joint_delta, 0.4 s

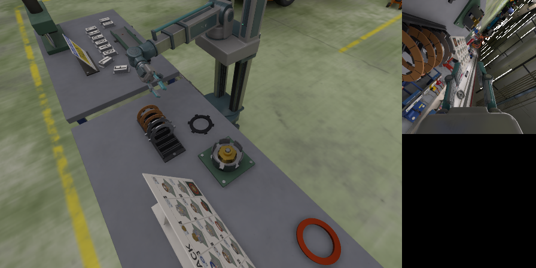R joints -12 89 78 78 77 -79 -44, 650 345 185, -1 97 -23, -72 15 68, 33. Torso joints 599. Base. Camera 862 976 735, -33 -49 -81, -82 58 -2

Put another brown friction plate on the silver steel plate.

R569406531531613407459500 B500500500
